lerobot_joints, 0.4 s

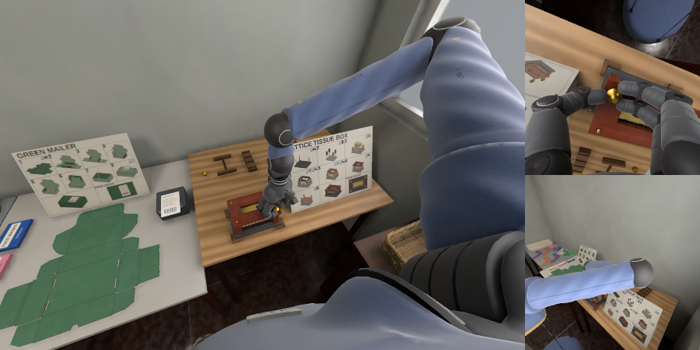R joints 101 45 -120 137 -69 -10 71, 501 -217 927, 0 0 -100, -28 96 0, 13, tips 0 -19 158, 15 17 160, -15 17 159. Torso joints 774. Base. Head -19 48. Camera 131 -33 1588, 63 -22 -75, -33 -94 0
{"j1.pos": 101.3, "j2.pos": 45.2, "j3.pos": -119.9, "j4.pos": 136.6, "j5.pos": -69.1, "j6.pos": -10.1, "j7.pos": 71.3, "grip.pos": 9, "thumb_x.pos": 0.0, "thumb_y.pos": -19.0, "thumb_z.pos": 157.9, "index_x.pos": 15.2, "index_y.pos": 17.2, "index_z.pos": 159.9, "middle_x.pos": -15.2, "middle_y.pos": 16.5, "middle_z.pos": 159.3, "t1.pos": 773.7, "forward.pos": 0.0, "left.pos": 0.0, "turn_left.pos": 0.0, "pan.pos": -19.3, "tilt.pos": 47.9}

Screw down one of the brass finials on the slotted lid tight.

{"j1.pos": 100.3, "j2.pos": 45.5, "j3.pos": -118.9, "j4.pos": 136.7, "j5.pos": -69.7, "j6.pos": -10.5, "j7.pos": 114.7, "grip.pos": 0, "thumb_x.pos": 0.0, "thumb_y.pos": -13.5, "thumb_z.pos": 154.9, "index_x.pos": 15.2, "index_y.pos": 12.8, "index_z.pos": 157.8, "middle_x.pos": -15.2, "middle_y.pos": 13.3, "middle_z.pos": 158.1, "t1.pos": 775.6, "forward.pos": 0.1, "left.pos": 0.0, "turn_left.pos": 0.0, "pan.pos": -19.3, "tilt.pos": 47.9}
